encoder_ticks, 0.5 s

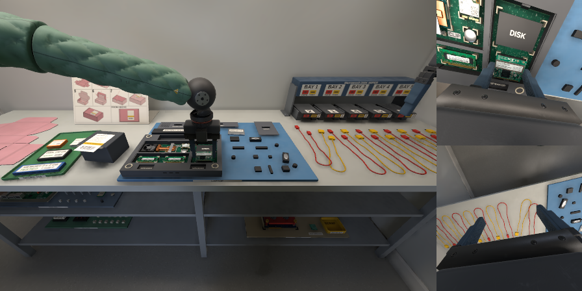R joints 6 110 16 119 -62 98 -147, 524 -511 1104, 0 0 -100, 0 100 0, 110. L joints 124 33 -117 121 -69 70 77, 618 48 906, 0 0 -100, 0 -100 0, 59. Torso joints 478. Head 0 33. Camera 148 -3 1256, 83 0 -56, 0 -100 0
2117,3303,2228,3400,1348,3164,371,110,3453,2419,713,3420,1262,2844,2929,59,478,2049,2429

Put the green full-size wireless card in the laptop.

2117,3303,2228,3400,1348,3164,371,110,3446,2418,709,3422,1252,2838,2933,53,478,2048,2429
